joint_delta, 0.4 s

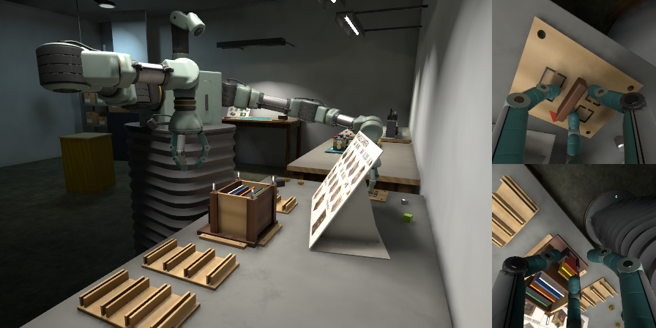R joints 102 55 -94 142 -115 106 108, 323 -220 195, 0 0 -100, -57 82 0, 44, tips 0 -30 147, 26 15 147, -26 15 146. L joints 74 45 -83 51 -124 95 49, 591 452 26, 0 -1 -100, 30 95 -1, 46, tips 0 31 147, 27 -15 147, -27 -15 147. Torso joints 416. Base. Camera 1010 -763 387, -64 74 -22, 76 66 1

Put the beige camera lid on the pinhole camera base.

R500500500500500500500499t500500500i500500500m500500500 L500500500499500500500482t500490500i492504500m508505500 B500500500
